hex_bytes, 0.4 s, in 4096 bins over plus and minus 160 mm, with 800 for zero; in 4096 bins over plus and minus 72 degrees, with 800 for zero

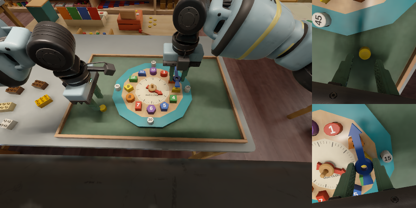R 78 331 304, 0 100 1, 100 0 -4, 32. L -205 359 217, -1 100 0, 0 0 -100, 39. Base. Head 1 60. Camera 422, 0 87 50, 100 0 0

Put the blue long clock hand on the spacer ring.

76F41E8348047FE7F9C4C800800800800800800A5C800800800800800
